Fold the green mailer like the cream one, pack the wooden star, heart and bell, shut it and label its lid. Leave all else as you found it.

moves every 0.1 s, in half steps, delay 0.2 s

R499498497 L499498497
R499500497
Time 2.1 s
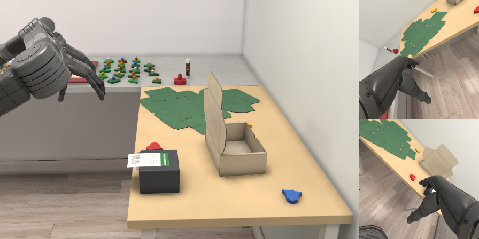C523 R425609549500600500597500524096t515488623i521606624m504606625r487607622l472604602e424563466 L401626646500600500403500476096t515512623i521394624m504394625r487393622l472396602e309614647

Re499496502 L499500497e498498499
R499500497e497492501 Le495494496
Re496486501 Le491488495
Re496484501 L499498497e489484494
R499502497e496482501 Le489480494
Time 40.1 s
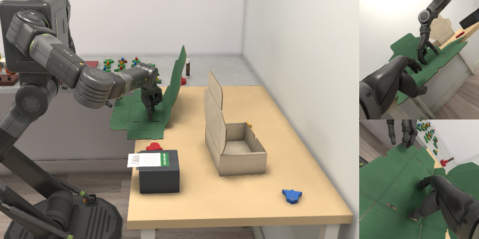C523 R472657631514599502496498600082t515498625i524594626m506596625r490540566l479539560e438598537 L434657661561574473432567531047t515484624i523422625m506422625r490460567l479461560e364623756

Rt501509501i500497501m500499500r500500497l501500497 L519480500500518500500
Rt500506500m500502500r500500497 L509466499500524500500
Rt500504500i500498500m500503500r500500497l500500498 L509456499500526500500
Rt500503500i501499500r500501498l500501498 L515448499500530500500t499497500
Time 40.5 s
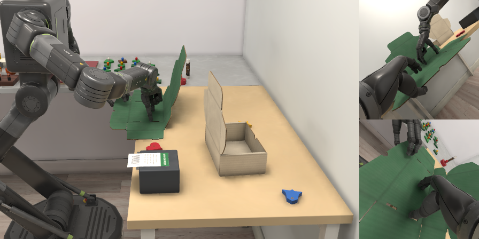C523 R472657631514599502496499600079t515499625i523595625m506590625r490540562l479539556e438598537 L440657661560574469434567534049t516486624i523422625m506422625r490460567l479461560e369623757

Rt501502500m500502500l500501499 L525444500501528503500t499495500
Rt500501500i501500500r500501501l500500501 L538444500503524505500
Rr500500502l500500502 L547452496506518508500t499493500
Rm500501500r500500503l500499503 L558464497511510512500t499491500
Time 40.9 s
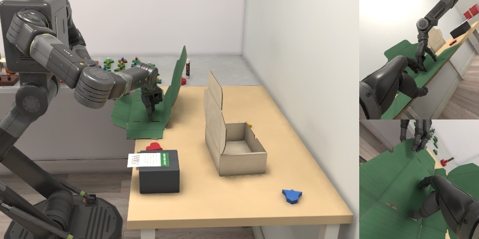C523 R473657631515599502496499600080t515499624i522595625m506594625r490541560l479540554e438598537 L443647660552575459442567547051t516489624i523422625m506422625r490460567l479461560e378613765

L564476496514504515500t499490500
Rt500500501m500501500r500500502 L568490497516500516500t499488499
Rl500500501 L566502496514500515500t498488499
Rr500500501 L559510498511500512500t498488499e565480487
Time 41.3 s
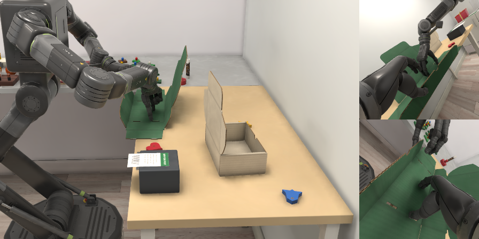C523 R473657631515599501497499600081t515499624i521595625m506595625r490541563l479539557e438598537 L451642660544580459441560554052t516489625i523422625m506422625r490460567l479461560e390608766

L551516498508500509500t498488499
Rt500502500 L540518498
Rt500504500i503498501m500498500r500500499l501500499 L524514497505498504500t497493499i500497500m500497500
Rt500505500r499500498l501501498 L506504496510496509500t497495499
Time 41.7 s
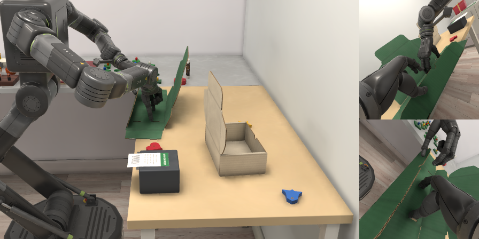C523 R473657631515599501497499600082t515498625i521595625m506595625r490541564l478539558e438598537 L461643660537586465437551558047t516485625i523422625m506422625r490460567l479461560e402604765

Rt500504500m500499500r499500497 L490494493516492516500t497498499i500497500m500497500
Rt500502500i503498500 L480494489520488521500t497502499i500497500m500497500
Rm500501500r500501500 L478500491522482524500t498502500
Rt500501500i503499500r500500501 L479508493521476528500t498506500i500495500m500495500
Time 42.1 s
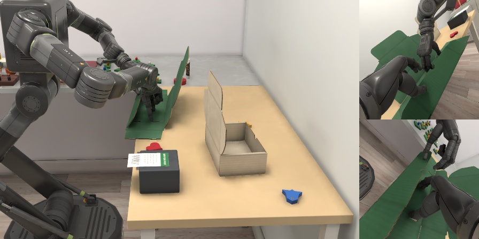C523 R473657631515599501497499600081t515499624i521596625m506594625r490541562l479540556e438598537 L462643659532591472431542559048t515482624i523419625m506419625r490460567l479461560e409603762

Rm500501500l500499501 L482510496517478524500t499507500
Rt500501500m500501500r500500502 L490508497510486514500t500507500
Rl500499502 Lt500505500
Lt500504500
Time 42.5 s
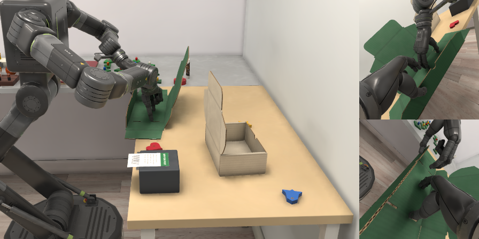C523 R473657631515599501497499600082t515498624i521596625m506594625r490541562l479540556e438598537 L457644658520597487419524553060t513489624i524414625m506414625r490460567l479461560e416606756

Rr500500501
hold
Rt500500501 Lt500499500
L500500500t500499501
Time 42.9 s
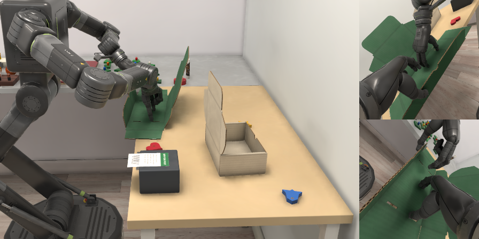C523 R473657631515599501497499600082t515498624i521596625m506595625r490541564l478539558e438598537 L457644658519597488418523552066t514495624i524414625m506414625r490460567l479461560e416606756

Lt500498501
hold
Rt500501500 Lt500497500
Rt500502500i502499501
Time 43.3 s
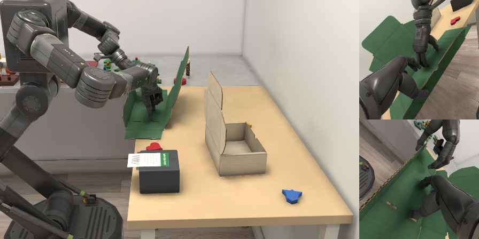C523 R473657631515599501497499600082t515498625i521596625m506595625r490541564l478539558e438598537 L457644658519597488418523552065t515494625i524414625m506414625r490460567l479461560e416606756

Lt500497500
Rr500500499 Lt499500500i500497500m500497500
Rt500501500 L512502502506496508500
L523506507511492518500t500501500
L527510509515484526500t500503500i500497500m500497500
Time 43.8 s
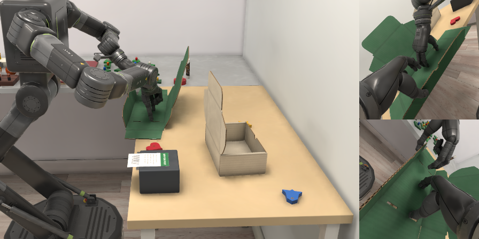C523 R473657631515599501497499600082t515499625i521596625m506595625r490541564l478539558e438598537 L457645659518598489417521552068t515495625i524412625m506412625r490460567l479461560e417606755

L519512506514476528500m500498501e547492465
L512512502514472530500t498505499i500495500m500495500
L508512501514472530500t497502500i500498500m500498500
Rr500500501 L508512501512476529500t498507500i500495500m500494500
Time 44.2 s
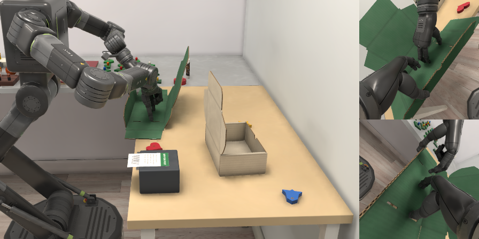C523 R473657631515599501497499600082t515499625i521596625m506595625r490541564l478539558e438598537 L460647660504600498410504543075t516499625i524409625m506409625r490460567l479461560e423605751

Rt500501500 L506512500510478528500t499502500i500499500m500499500
Rt501500500i502500500 L506512500508482526500t500506499i500494500m500494500
L505512497507486523500t501502500i500497500m500497500
L503512497506490521500t501506499i500493500m500493500
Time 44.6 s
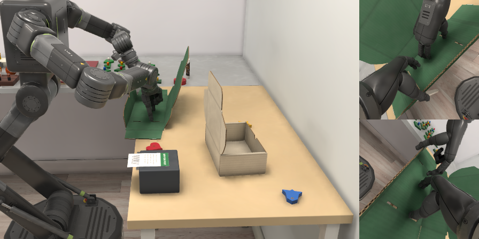C523 R473657631515599501497499600082t515498625i521596625m506595625r490541564l478539558e438598537 L460649661484599504405484528086t513506624i524405625m506404625r490460567l479461560e430605744

L501512496504492520500t502501500i500499500m500498500
L503510497503496516500t502504499i500495499m500494500
L503508497503498509500t502503499i500496499m500495500
Rl501500501 L503512499503500505500t503501499
